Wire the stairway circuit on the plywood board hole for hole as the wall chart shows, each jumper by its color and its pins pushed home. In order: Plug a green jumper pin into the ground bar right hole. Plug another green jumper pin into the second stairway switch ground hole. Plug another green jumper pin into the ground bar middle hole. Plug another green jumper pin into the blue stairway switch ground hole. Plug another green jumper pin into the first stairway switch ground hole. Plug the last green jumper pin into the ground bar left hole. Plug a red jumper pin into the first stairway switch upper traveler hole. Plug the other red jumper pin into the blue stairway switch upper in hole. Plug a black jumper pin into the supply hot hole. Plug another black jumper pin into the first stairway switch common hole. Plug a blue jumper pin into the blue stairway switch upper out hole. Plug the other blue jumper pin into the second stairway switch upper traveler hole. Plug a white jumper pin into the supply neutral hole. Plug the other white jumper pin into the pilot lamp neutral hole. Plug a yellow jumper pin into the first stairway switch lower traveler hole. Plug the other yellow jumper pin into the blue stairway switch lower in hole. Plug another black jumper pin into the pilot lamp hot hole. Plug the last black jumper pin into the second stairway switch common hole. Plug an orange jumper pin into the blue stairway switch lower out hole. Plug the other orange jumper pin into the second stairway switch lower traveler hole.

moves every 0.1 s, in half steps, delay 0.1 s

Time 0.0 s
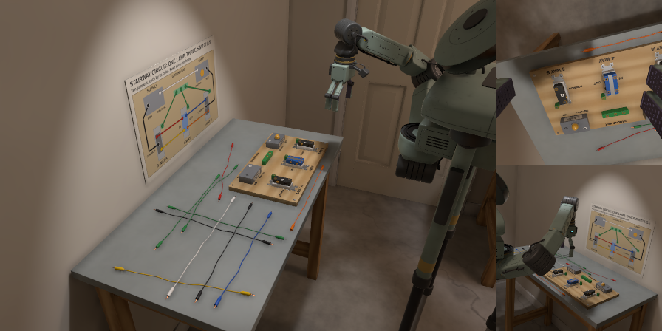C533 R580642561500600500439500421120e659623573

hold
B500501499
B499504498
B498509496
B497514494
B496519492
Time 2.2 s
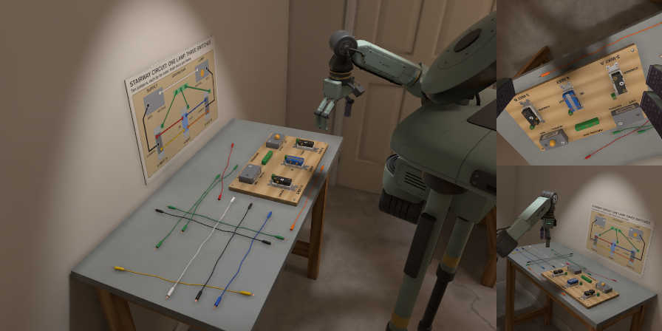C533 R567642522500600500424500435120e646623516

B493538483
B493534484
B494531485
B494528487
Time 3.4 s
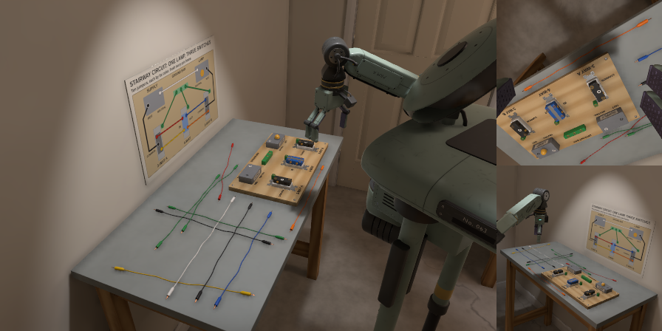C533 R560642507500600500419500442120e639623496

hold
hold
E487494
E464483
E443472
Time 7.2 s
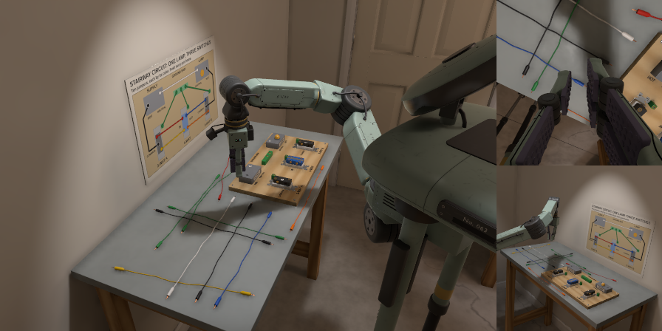C533 R488661487501600500496500600016e572622511

R442504465501554502500e439506487
R442504465501556502500e438504483
R440506463501556502500e437508481
R442506465501554502500e438510480
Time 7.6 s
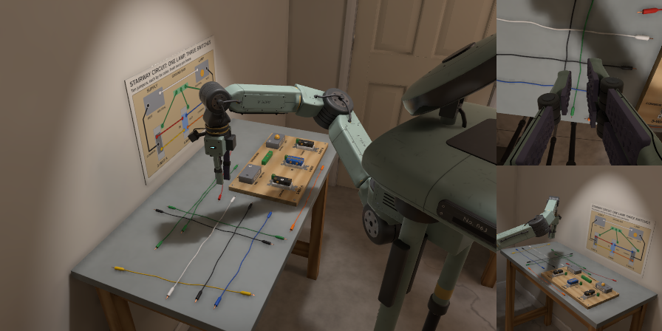C533 R476662479500600500535500594016e559623508

R440506463500554500500e442504475
R443506463498554501500e447492468
R443504463500554503500e450492466
R442504465501554502500e442510469
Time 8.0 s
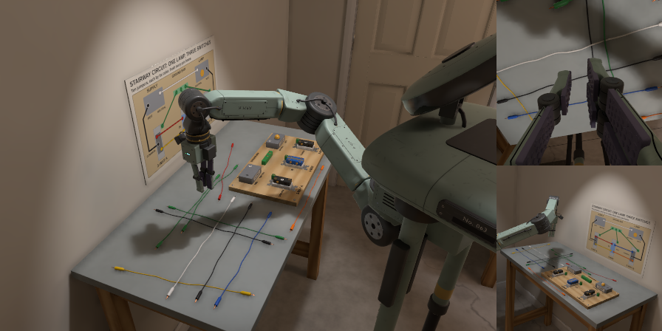C533 R464663472500600500569500573016e546623501

R442506465501554502500e440516469
R442508465500556500500
R443508466501554502500
R444510468501554502500
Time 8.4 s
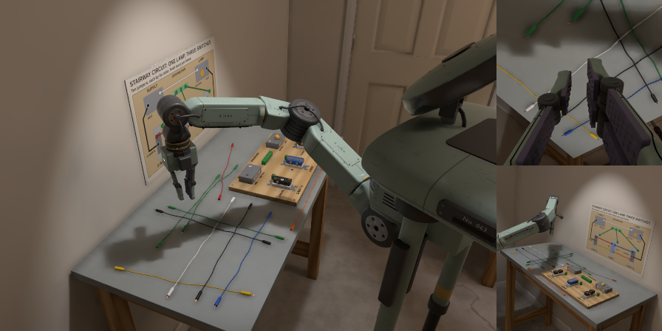C533 R452664464501600500591499540016e534625493

R444516468501556502500
R445524472500554503500
R447532475500554503500
R450538478501554502500
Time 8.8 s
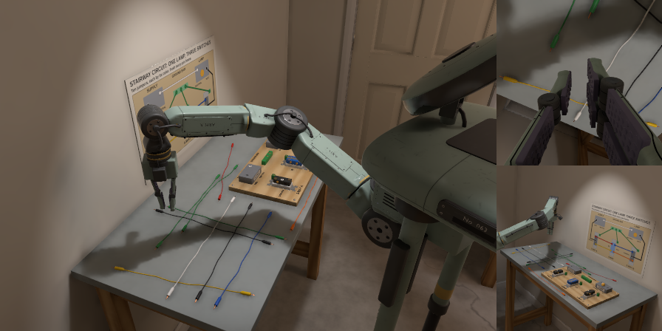C533 R440669458500600500600500501016e524626484

R450542478500554500500
R457538481500546500500
R463534486501540502500
R474522490501530502500
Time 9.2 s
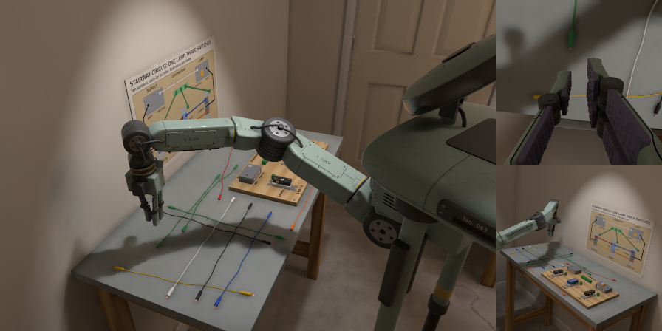C533 R431677454501600500594499467016e517631476

R482516494500520503500
R490506497500510503500
R497502500
hold
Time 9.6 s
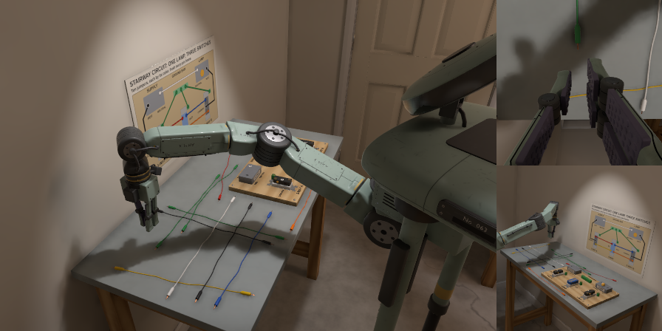C533 R428679453500600500591500458016e515632475

hold
R502510506
R504524512
R508544519500498500500
R508560527
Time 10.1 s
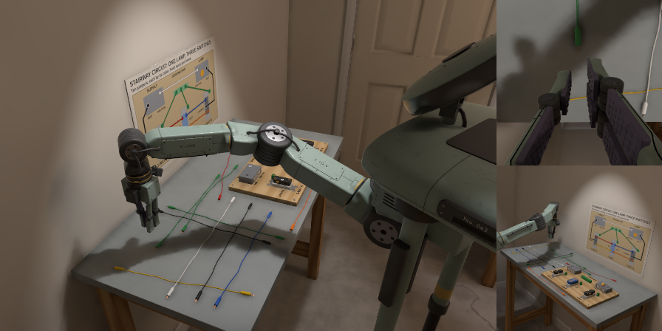C533 R429682455499600500591501458016e516634478

R511568530499498498500
R511570530499498498500
R508566527500498500500
R506560521
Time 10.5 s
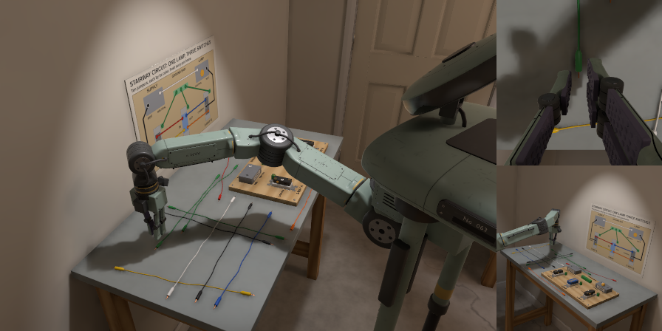C533 R431697461500600500592500460016e519639484

R504546512500498500500
R502530503
R501518502
R500512500
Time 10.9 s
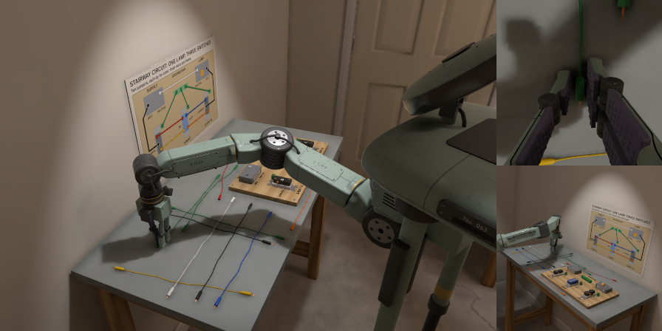C533 R432705463500600500592500461016e519642487

hold
hold
R501506502
R501502502500500500492
R500502500500500500492
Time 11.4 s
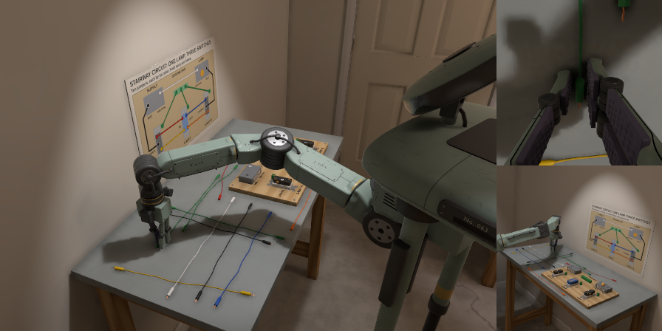C533 R432705463500600500592500461015e519642487

R500502500500500500492
R500500500500500500490
hold
hold
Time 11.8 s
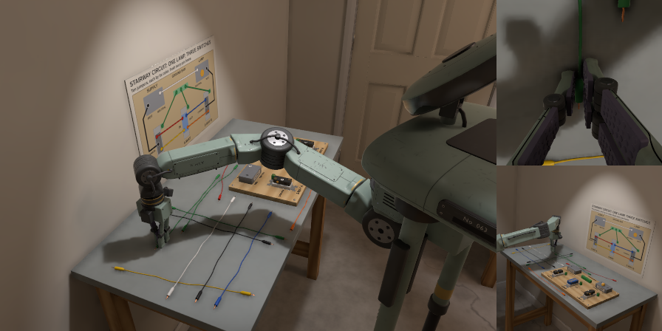C533 R432705463500600500592500461007e519642487

hold
hold
hold
R500490500
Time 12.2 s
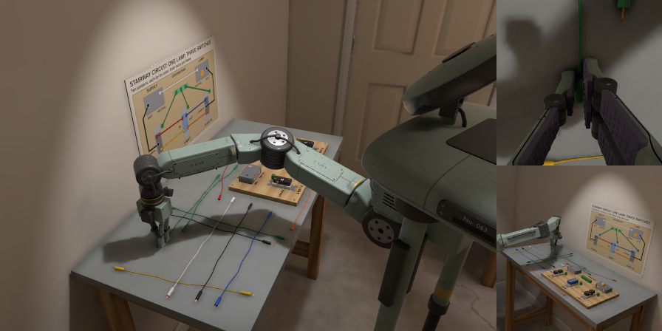C533 R432705463500600500592500461007e519642487

R500480500
R500466500
R500458500
R500460500
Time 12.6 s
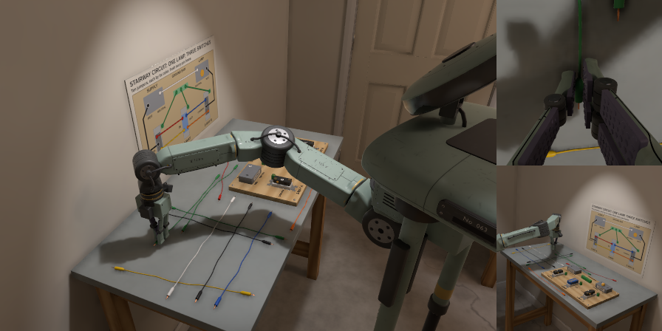C533 R432699463500600500592500461007e520639486

R500472500
R500486500
hold
hold
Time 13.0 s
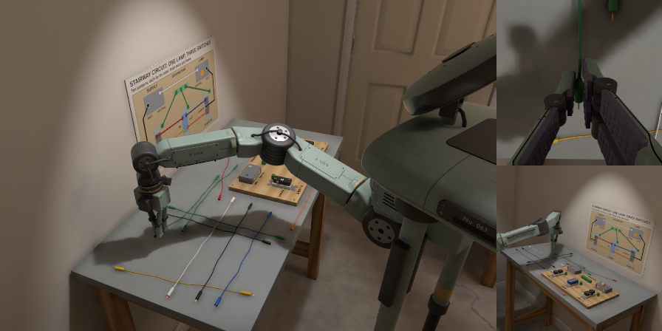C533 R432695463500600500592500461007e520638485

hold
R501488504502498499500
R505474509504496499500
R510452515504492499500
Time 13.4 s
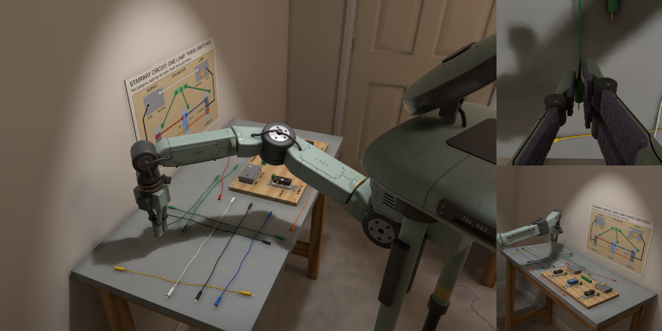C533 R432692464500600501593500462007e520637485

R514434524506488498500
R519416534503486500500
R522406538500484503500
R526402543495482507500
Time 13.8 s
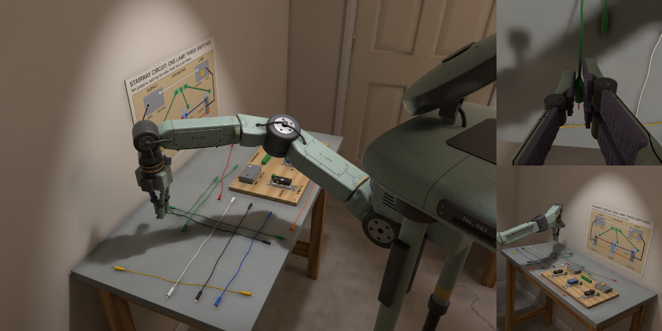C533 R436676470499600503596502471007e524629485

R527402545492482509500
R527402547489482511500
R527406547490482513500
R528404549490484516500
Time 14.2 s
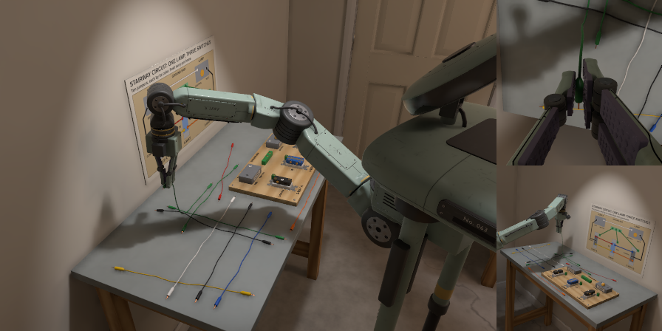C533 R442655480491600496598508484007e533622490

R527402547488484517500
R527406545490486516500
R529406546491486517500
R532404544492488519500
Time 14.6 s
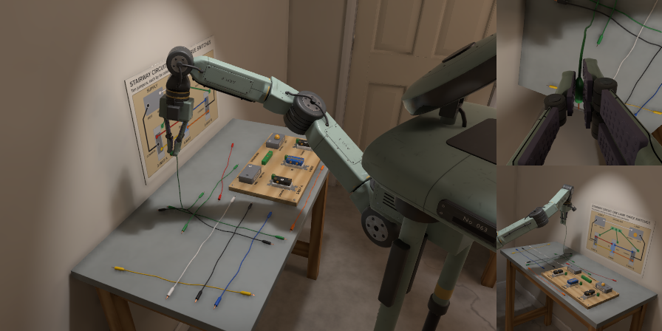C533 R448635490480597487598520494007e541617493

R536404543495488519500
R541412539501490517500e529484508
R544422539505490516500e526492510
R546438553511490514500e530496515
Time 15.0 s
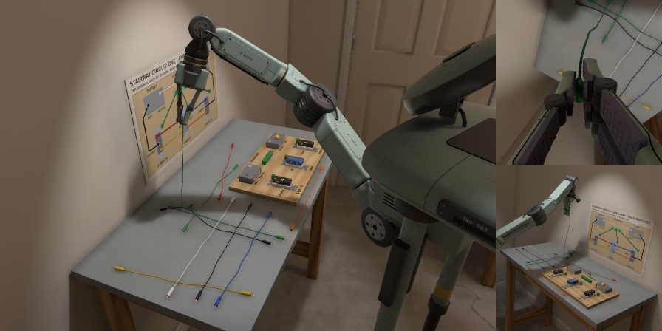C533 R456616498468593484594533501007e547613494

R547458563514492512500e536498520
R544488575517492512500e550506534
R541516582519492511500e564518546
R544538582521492511500e581530558
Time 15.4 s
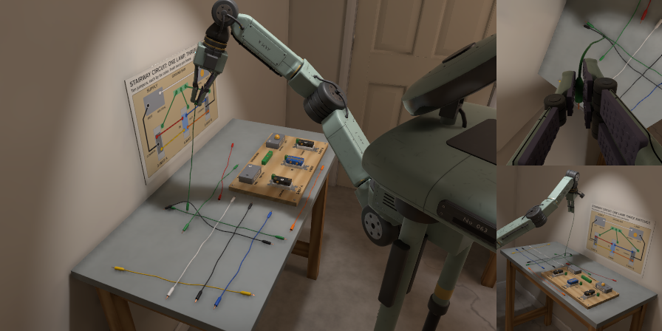C533 R466612514460592493591540512007e558614501

R548552574523492510500e590540559
R552564569527492509500
R552568566531492507500
R552568563534492504500
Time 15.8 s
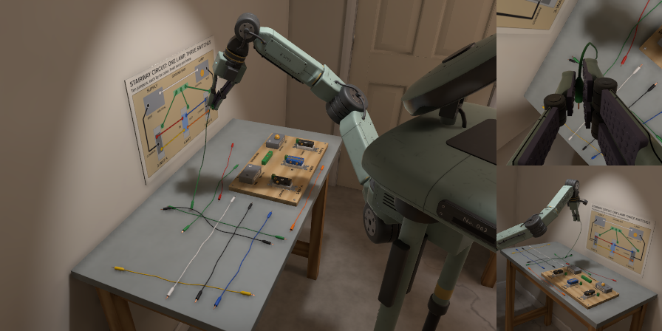C533 R476625528454588509587543525007e577623512

R555570564537492504500
R554568562537490504500
R555568564537490504500
R552568563537490504500
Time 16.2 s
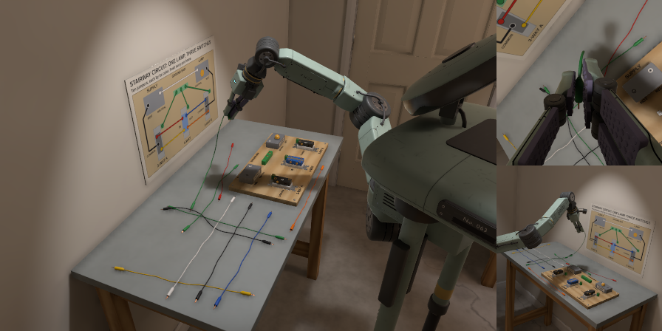C533 R487639542450582529583536541007e597632517

R552570563535490503500e586564509
R553570565535488503500
R555570564535486503500
R555568564535486506500
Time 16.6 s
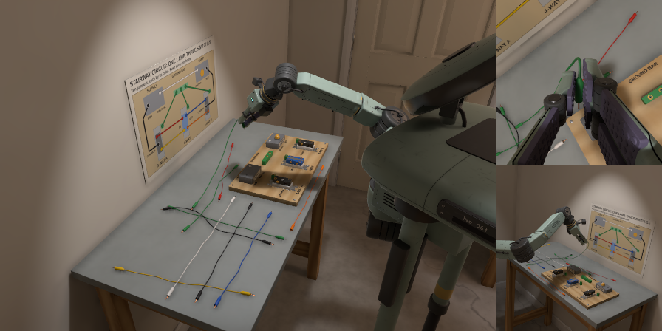C533 R498654555445571544578526557007e615646518

R555570564535486506500
R555570564534486504500
R555570564534484504500
R553564560531484504500
